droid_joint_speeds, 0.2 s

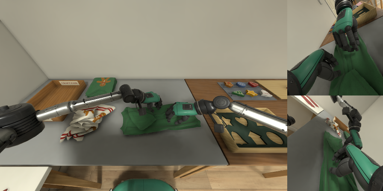R joints 44 72 -55 118 107 -44 -53, 410 -148 42, 6 23 -97, 23 94 23, 23, tips 16 23 126, 21 61 126, 4 61 125, -13 61 122, -28 63 109. L joints 73 34 -83 101 66 -37 4, 490 -70 42, 8 -21 -97, -43 88 -23, 17, tips 17 -28 125, 21 -60 125, 4 -61 125, -12 -61 122, -28 -63 109. Torso joints 227. Base. Head 0 36. Camera 150 0 481, 71 0 -70, 0 -100 0

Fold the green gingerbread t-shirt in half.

[0.11, 0.00, 0.07, 0.00, 0.03, -0.23, 0.01, 0.82, -0.001, 0.020, 0.000, 0.000, 0.011, 0.000, 0.000, 0.011, 0.000, 0.000, 0.011, 0.000, 0.000, 0.009, 0.000, 0.14, -0.03, 0.03, -0.04, 0.35, -0.17, -0.29, 0.82, -0.005, 0.001, -0.003, 0.000, -0.014, 0.000, 0.000, -0.014, 0.000, 0.000, -0.014, 0.000, 0.000, -0.009, 0.000, 0.000, 0.000, 0.000, 0.00, 0.00, 0.00]
